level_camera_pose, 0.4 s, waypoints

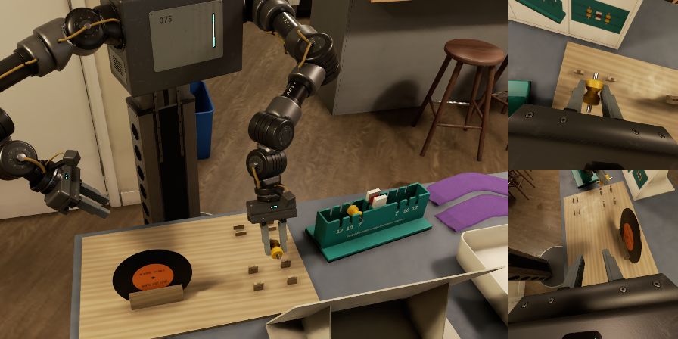R -310 724 801, 69 71 18, 25 0 -97, 34. L 79 854 809, 14 86 -49, -97 0 -26, 29. Base. Camera 956, 2 61 79, 100 -3 0
R422681450569571518525500403034 L520713452514586451403500474029 B500500500

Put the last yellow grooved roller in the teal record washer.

R423681450568571518525500403034 L548697469516586452405500469000
